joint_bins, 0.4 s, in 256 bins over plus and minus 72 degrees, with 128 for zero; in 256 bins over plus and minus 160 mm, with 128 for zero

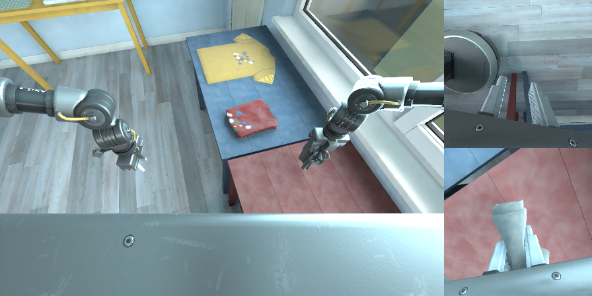R joints 87 49 -120 105 -59 -10 -35, 452 -369 919, 0 0 -100, -3 -100 0, 17. L joints 85 44 -121 120 -61 -19 72, 390 302 922, 0 0 -100, 100 0 0, 34. Torso joints 873. Base. Head 0 61. Camera 116 1 1550, 48 0 -88, 0 -100 0

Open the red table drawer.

128 128 128 128 128 128 128 21 128 128 128 128 128 128 128 78 128 128 128 128 128 128
